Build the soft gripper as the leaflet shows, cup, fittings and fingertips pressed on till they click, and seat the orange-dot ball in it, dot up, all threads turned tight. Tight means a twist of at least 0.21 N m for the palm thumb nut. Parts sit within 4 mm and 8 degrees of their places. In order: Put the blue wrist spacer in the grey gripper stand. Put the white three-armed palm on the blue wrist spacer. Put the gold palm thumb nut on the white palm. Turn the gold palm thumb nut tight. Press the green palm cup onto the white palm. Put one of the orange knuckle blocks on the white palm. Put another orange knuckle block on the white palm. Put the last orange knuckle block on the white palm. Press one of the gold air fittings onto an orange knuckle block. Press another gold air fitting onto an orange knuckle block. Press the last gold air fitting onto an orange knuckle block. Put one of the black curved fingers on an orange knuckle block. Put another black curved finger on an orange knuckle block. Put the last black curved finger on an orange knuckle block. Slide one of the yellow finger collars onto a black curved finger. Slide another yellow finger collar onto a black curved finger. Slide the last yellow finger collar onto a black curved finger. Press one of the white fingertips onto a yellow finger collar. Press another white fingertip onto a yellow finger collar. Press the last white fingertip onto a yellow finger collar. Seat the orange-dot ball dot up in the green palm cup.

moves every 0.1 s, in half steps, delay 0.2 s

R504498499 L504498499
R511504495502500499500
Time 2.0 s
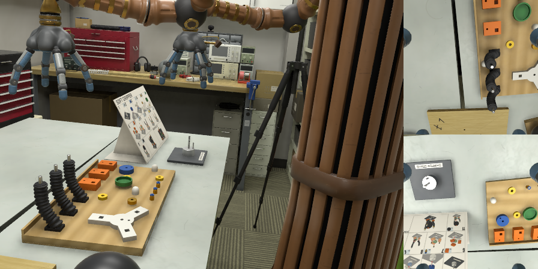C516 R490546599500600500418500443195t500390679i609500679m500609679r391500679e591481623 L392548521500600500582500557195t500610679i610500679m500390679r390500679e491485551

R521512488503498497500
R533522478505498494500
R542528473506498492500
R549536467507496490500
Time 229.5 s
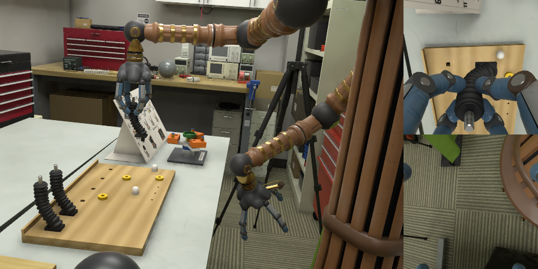C516 R572670568542585530434552446195t500390679i609500679m500609679r391500679e627570593 L442574586500600500579500561027t500522678i523500679m500476678r476500679e546500589

L545474591500502500500e528484504
L545474591e524484504
L546476589502502499500e520486503
L546478589e520482503
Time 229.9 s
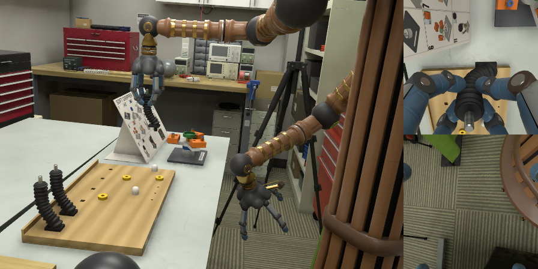C516 R572670568542585530434552446195t500390679i609500679m500609679r391500679e627570593 L452569607500600499579501561027t500522678i523500679m500476678r476500679e555496590

L544480587e513482502
L544484587502502499500e504490501
L542490582e502496499
L537502571e494496502
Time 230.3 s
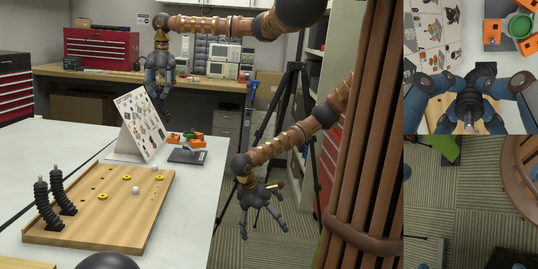C516 R572670568542585530434552446195t500390679i609500679m500609679r391500679e627570593 L461566624500600500580500560027t500522678i523500679m500476678r476500679e560492591

L529514556
L519526536
L509532516
L503530503
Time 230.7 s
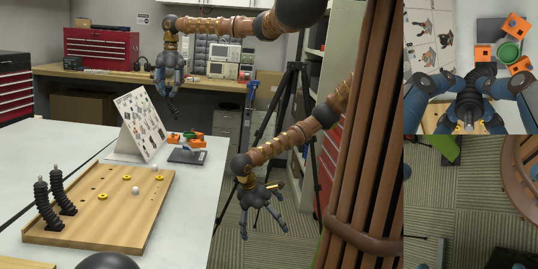C516 R572670568542586530434552446195t500390679i609500679m500609679r391500679e627571593 L469566641500600500580500560027t500522678i523500679m500476678r476500679e561491591

L502520499
L503508497
hold
hold
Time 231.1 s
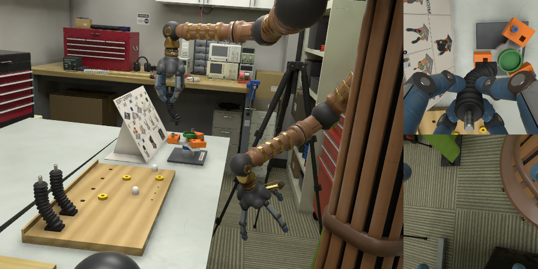C516 R572670568542585530434552446195t500390679i609500679m500609679r391500679e627570593 L470573643500600500580500560027t500522678i523500679m500476678r476500679e560495591

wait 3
L499498496
Li472500483m501527483r528500482
hold
hold
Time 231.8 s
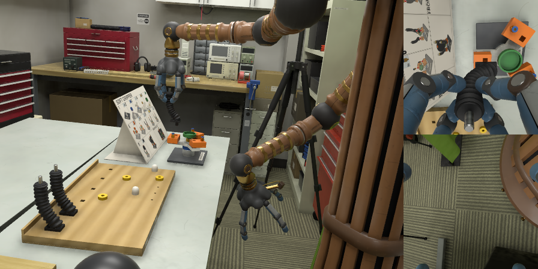C516 R572670568542585530434552446195t500390679i609500679m500609679r391500679e627570593 L470573643500600500580500560027t500522678i523500679m500476678r476500679e560495591

L501500498
L501504498
L501506498
L501508498
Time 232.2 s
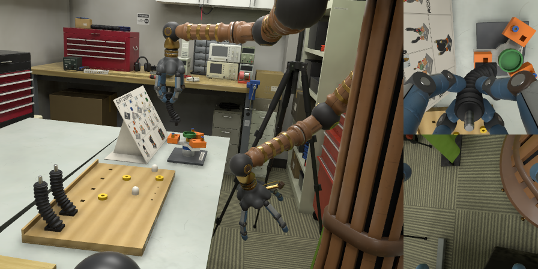C516 R572670568542585530434552446195t500390679i609500679m500609679r391500679e627570593 L470574643500600500580500560027t500522678i523501679m500476678r477500678e560495591

L501508498
L501508498
L502508499
L504508499
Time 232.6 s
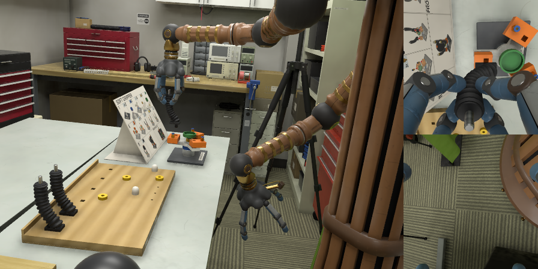C516 R572670568542585530434552446195t500390679i609500679m500609679r391500679e627570593 L470576643500600500580500560027t500522678i523501679m500476678r477500678e560497590

L503506497
L501506498
L501508498e489502499
L501510498e489502499
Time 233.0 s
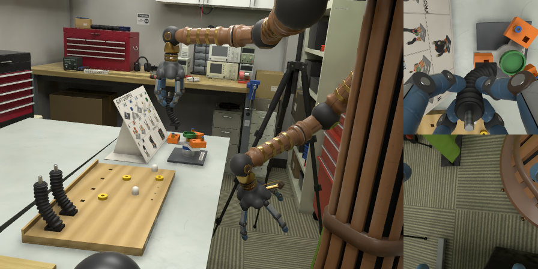C516 R572670568542585530434552446195t500390679i609500679m500609679r391500679e627570593 L470578643500600500580500560027t500522678i523501679m500476678r477500678e560498590

L501508498e489504499
L501508498
L501506498i472499483m500526485r528501483
L503508495
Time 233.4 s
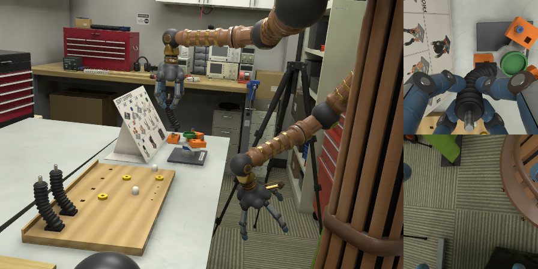C516 R572670568542585530434552446195t500390679i609500679m500609679r391500679e627570593 L470580643500600500580500560027t500522678i523501679m500476678r477500678e560498590

L503508497
L501508498
L501508498
L501508498
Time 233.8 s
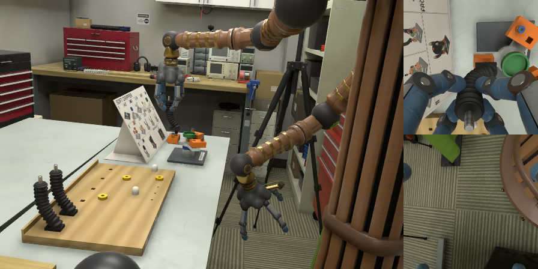C516 R572670568542585530434552446195t500390679i609500679m500609679r391500679e627570593 L470583643500600500580500560027t500522678i523500679m500476678r477500678e560500590

L502506499
L501508498
L501508498
L501508498
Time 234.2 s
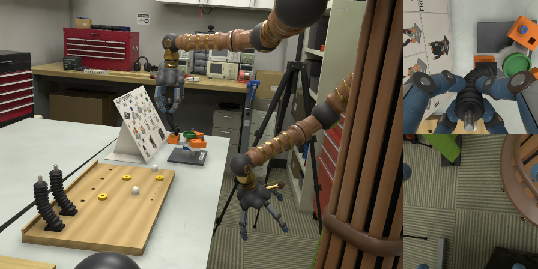C516 R572670568542585530434552446195t500390679i609500679m500609679r391500679e627570593 L470585643500600500580500560027t500522678i523500679m500476678r477500678e559501589

L501508498
L501510498
L502510499
L501508498
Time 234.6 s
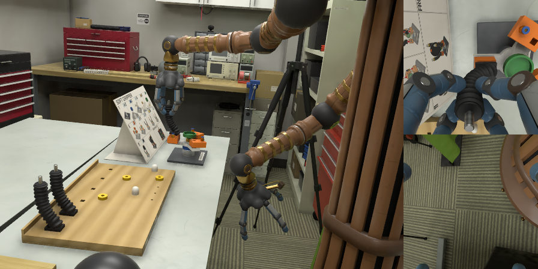C516 R572670568542585530434552446195t500390679i609500679m500609679r391500679e627570593 L470588643500600500580500560027t500522678i523500679m500476678r477500678e559502589

L501506498
hold
L501498498
hold
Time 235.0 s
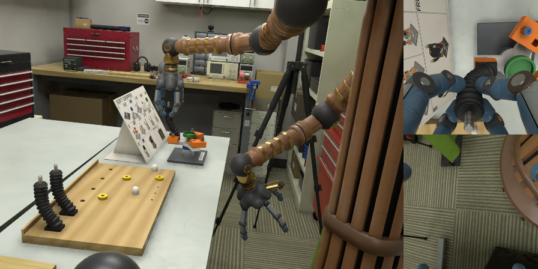C516 R572670568542585530434552446195t500390679i609500679m500609679r391500679e627570593 L470589643500600501580500560027t500522678i523500679m500476678r477500678e559503589

hold
hold
hold
hold
Lt500483490i475499485m500524486r525500485
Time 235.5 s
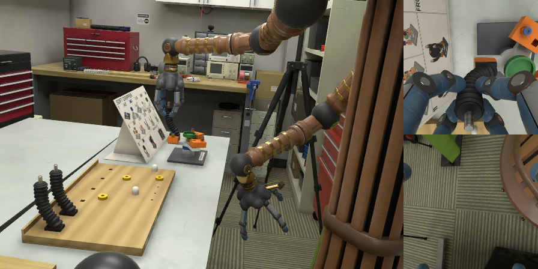C516 R572670568542585530434552446195t500390679i609500679m500609679r391500679e627570593 L470589643500600501580500560027t500522678i523500679m500476678r477500678e559503589

Lt500492496i488500494m500511495r512500494
Lt500501500i500500501m500500501r500500501
L501498498t500501500i501500500m500499500r499500500
Lt500501500i501500500m500499500r499500500
Lt500501499i502500499m500498499r498500499
Lt500503499i503500499m500497499r497500499
Lt500511500i511500500m500489500r490500500
Li510500500m500491500
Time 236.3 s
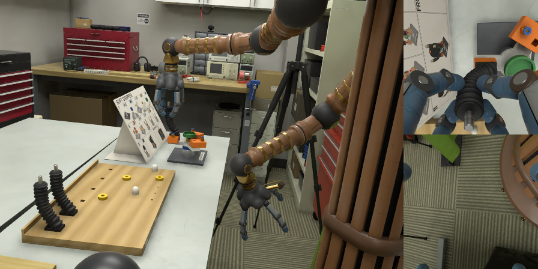C516 R572670568542585530434552446195t500390679i609500679m500609679r391500679e627570593 L470589643500600500580500560033t500525678i526500679m500473678r474500679e559503589

Lm500495501
Lm500499501
L501494498
L501492498
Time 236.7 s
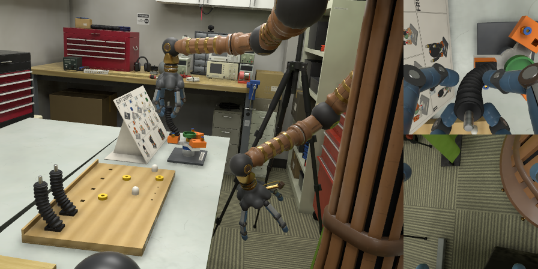C516 R572670568542585530434552446195t500390679i609500679m500609679r391500679e627570593 L470589643500600500580500560052t500536679i536500679m500464679r465500679e559503589

L501484498
L501474498
L501458498
L503444497
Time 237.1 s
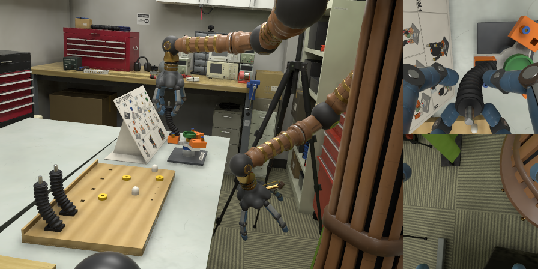C516 R572670568542585530434552446195t500390679i609500679m500609679r391500679e627570593 L470588643500600501580500560052t500536679i536500679m500465679r464500679e559503589

L501428496
L497420488498500501500e496458507
L485432461
L471456429
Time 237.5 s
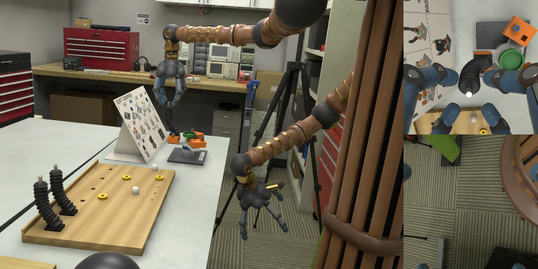C516 R572670568542585530434552446195t500390679i609500679m500609679r391500679e627570593 L470576642500600501580500560052t500536679i536500679m500465679r464500679e561498590

L461478407
L459494401499498498500e487500499
L459504401
L459506401
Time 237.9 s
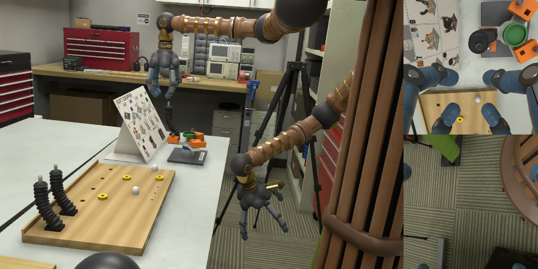C516 R573670568542585530434552446195t500390679i609500679m500609679r391500679e627570593 L464565629500600501580500559052t500536679i536500679m500465679r464500679e562493591

L459508401
L462508403498498501500e468514497
L461510401e462512497
L459508401e459514495
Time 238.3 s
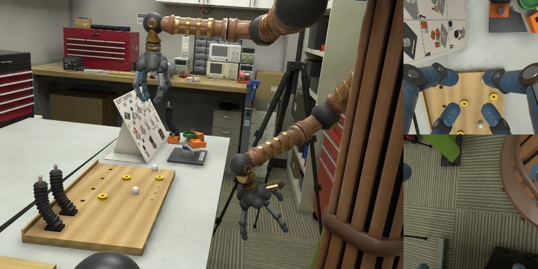C516 R572670568542585530434552446195t500390679i609500679m500609679r391500679e627570593 L455567608500600501580499560052t500536679i536500679m500465679r464500679e558495591

L462510403498498501500e455514494
L462508403e452516493
L462508403e450516492
L462508403e443514489
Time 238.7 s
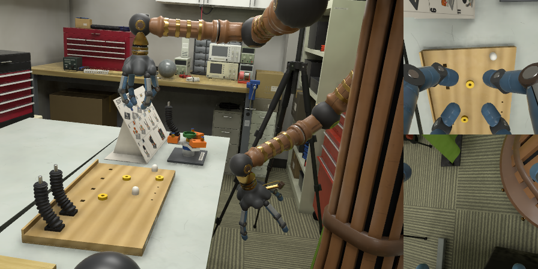C516 R572670568542585530434552446195t500390679i609500679m500609679r391500679e627570593 L444569583500600501579500561052t500536679i536500679m500465679r464500679e550497590

L462508403e442514487
L462508403500498500500e437514485
L462508403e434514481
L462508403498498501500e436514479
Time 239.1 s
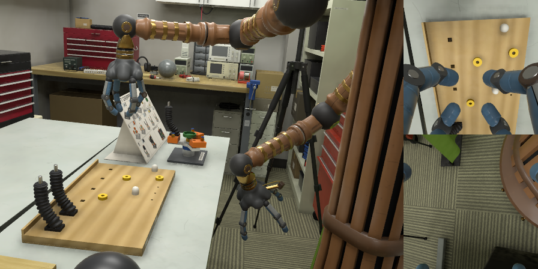C516 R572670568542585530434552446195t500390679i609500679m500609679r391500679e627570593 L435572562500600500579500561052t500536679i536500679m500465679r464500679e538500588

L462506403e433514476
L462508405e432516472
L462508405e430516468
L462506403501498502500e430510466
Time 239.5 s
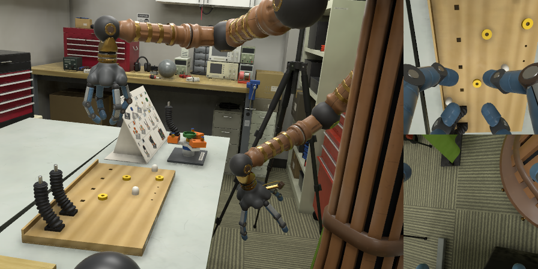C516 R572670568542585530434552446195t500390679i609500679m500609679r391500679e627570593 L426574540501600500578499562052t500536679i536500679m500465679r464500679e523502583

L462506403e429510462
L462508405e430512458
L462510405498498501500e430512453
L462512405e431512449
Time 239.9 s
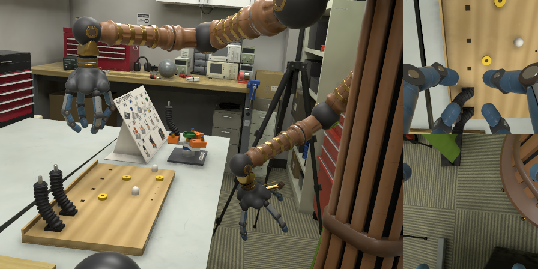C516 R572670568542585530434552446195t500390679i609500679m500609679r391500679e627570593 L417576519500600501578499563052t500536679i536500679m500465679r464500679e507505575

L462518405e435516446
L465526408e438518443
L472544425501498502500
L481564449
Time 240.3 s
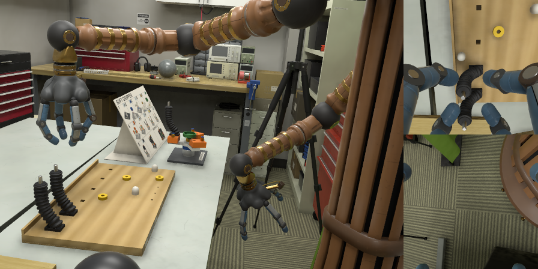C516 R572670568542585530434552446195t500390679i609500679m500609679r391500679e627570593 L409579500501600500577499564052t500536679i536500679m500465679r464500679e491507564

L492576473
L500574492e504538484
L504564501e508530491
L505554503e509528493
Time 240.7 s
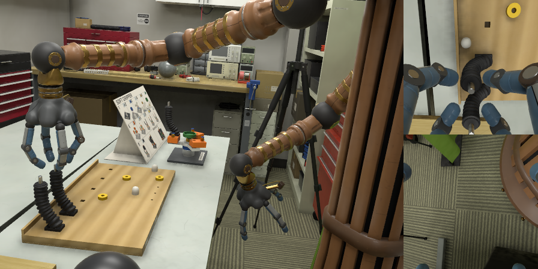C516 R572670568542585530434552446195t500390679i609500679m500609679r391500679e627570593 L404595488501600500577499564052t500536679i536500679m500465679r464500679e483514554

L504542501e507522494
L504528499
L502514499
L502504499
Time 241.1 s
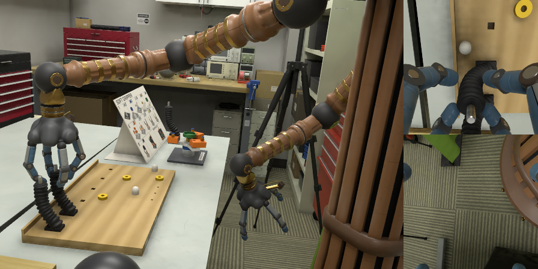C516 R572670568542585530434552446195t500390679i609500679m500609679r391500679e627570593 L404607488500600500577500564052t500536679i536500679m500465679r464500679e485520552

hold
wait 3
L504496501
hold
hold
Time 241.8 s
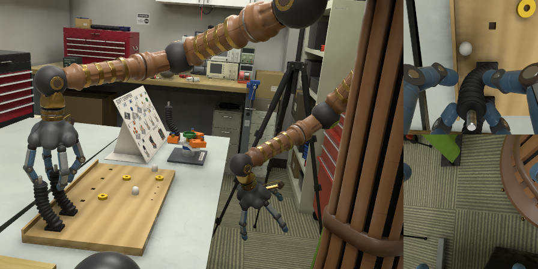C516 R572670568542585530434552446195t500390679i609500679m500609679r391500679e627570593 L404608488500600500577500564052t500536679i536500679m500465679r464500679e485521551

Lt500499500i499500500m500502500r501500500
Lt500494500i493500500m500507500r507500500
Lt500489500i488500500m500512500r512500500
Lt500488500i488500500m500513500r512500500
Lt500496500i497500499m500503499r503500499
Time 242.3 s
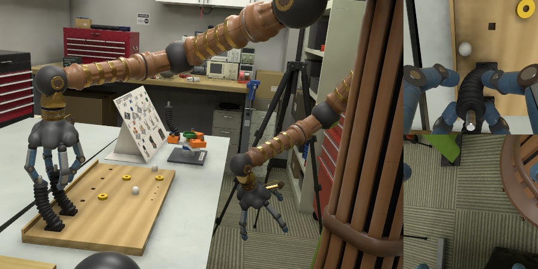C516 R572670568542585530434552446195t500390679i609500679m500609679r391500679e627570593 L404608488500600500577500564047t500534679i534500679m500467679r466500679e485521552

Lt500495497i490500495m500510495r510500495
Lt500488493i481500490m500521488r520500489
Lt500487493i481500490
hold
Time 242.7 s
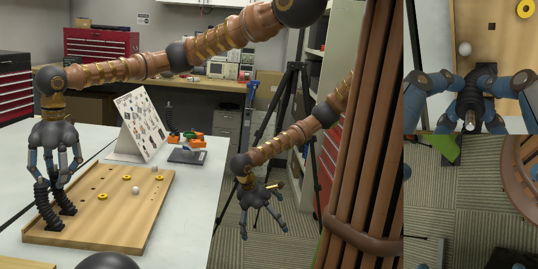C516 R572670568542585530434552446195t500390679i609500679m500609679r391500679e627570593 L404608488500600500577500564029t500525678i524500678m500476678r475500678e485521552

L502490499i483499491
L502482499
L502476501
L504470499
L504464501500502500500t500486493i481499490m500521489r521500489
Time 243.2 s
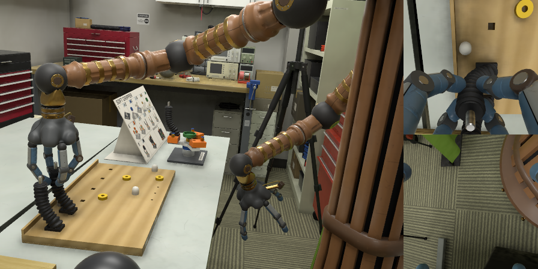C516 R572670568542585530434552446195t500390679i609500679m500609679r391500679e627570593 L404606488500600500577500564027t500524678i523501677m500477678r476500678e485521552

L506462505500506500500t500484492i478499488m500523487r523500487
L514460519500512500500t500483490i475499485m500526484r526500485
L524458533500516500500t500482490i475500485e523484531
L535460550500520500500e537484541
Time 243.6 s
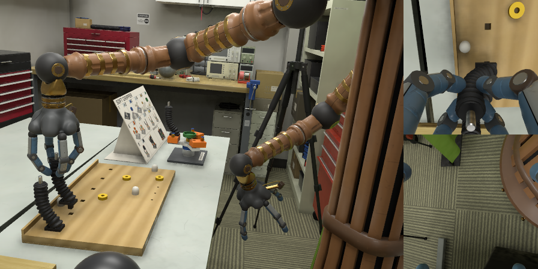C516 R572670568542585530434552446195t500390679i609500679m500609679r391500679e627570593 L404600489500600500578500563027t500524678i523500677m500477678r476500678e485518554

L544464564500524500500t500483490e551492548
L549470575500528500500e562496551
L555474582499530498500e571498550
L558478585499530498500e576498549
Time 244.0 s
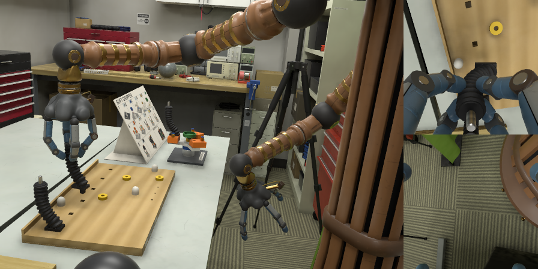C516 R572670568543585530434552446195t500390679i609500679m500609679r391500679e627570593 L412591502499600500588501547027t500524678i523500677m500477678r476500678e494515563

L556480588499530498500e577500544
L556482588499532498500e578498540
L556482588499532498500e579498536
L558482587502530499500e580498531
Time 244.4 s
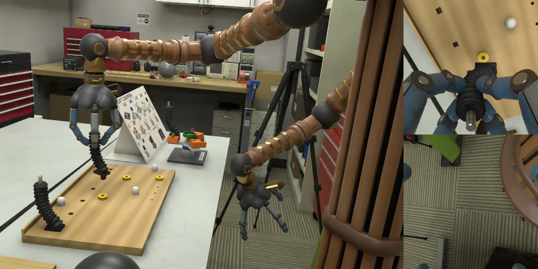C516 R572670568543585530434552446195t500390679i609500679m500609679r391500679e627570593 L423587519499600500596501528027t500524678i523500677m500477678r476500678e512515574

L558482587502530499500e579496527
L557480590499532498500e578490525
L557480590499532498500
L558480587501530498500
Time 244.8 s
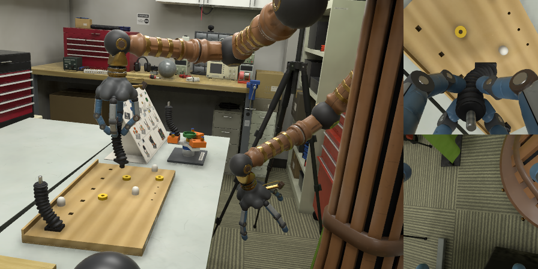C516 R572670568543585530434552446195t500390679i609500679m500609679r391500679e627570593 L435583539499600500600501504027t500524678i523500677m500477678r476500678e531515582

L558480587502530499500
L556482588500530500500e574492510
L556482588499530498500e567488508
L556480588499532498500e562490505
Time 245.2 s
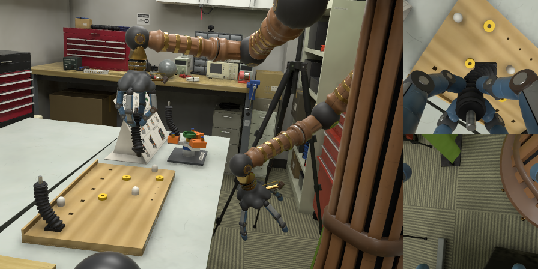C516 R572670568543585530434552446195t500390679i609500679m500609679r391500679e627570593 L448579559499600500598501480027t500524678i523500677m500477678r476500678e549514585

L558482587500532500500e559492502
L558482587502530499500e556490500
L556480588502530499500e552488500
L556480586500532500500e546488499
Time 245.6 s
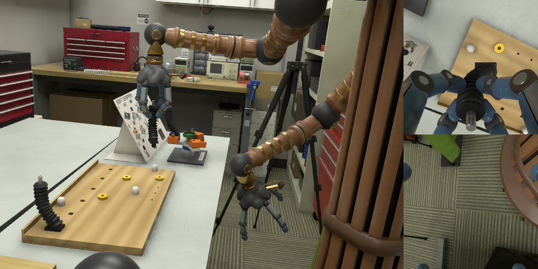C516 R572670568542585530434552446195t500390679i609500679m500609679r391500679e627570593 L462576581500600499589500455027t500524678i523500677m500477678r476500678e564512586

L556482588500532500500e543488498
L556482588502530499500t500482490m499526485r526501485
L556480588502530499500
L556482586502532499500
